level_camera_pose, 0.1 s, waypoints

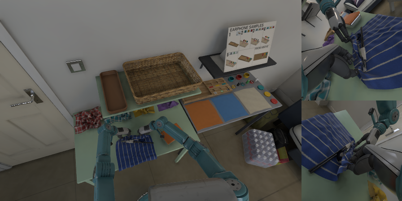R 8 1066 448, -8 99 15, -98 -6 -16, 0, tips 15 47 121, 21 57 125, 4 52 122. L -130 1080 429, 3 100 1, -90 3 -44, 29, tips 15 -27 124, 21 -72 126, 4 -70 126. Base. Camera 1095, 5 81 58, 100 -6 0
R502766362492599515402494484000t500500500i500500500m500500500 L468770357503600501410503456029t500500500i500500500m500500500 B500500500

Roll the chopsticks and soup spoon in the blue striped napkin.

R502767362492599514402494483000t503518491i499484493m500498499 L467771357503600501410503456023t500495499i500504499m500502499
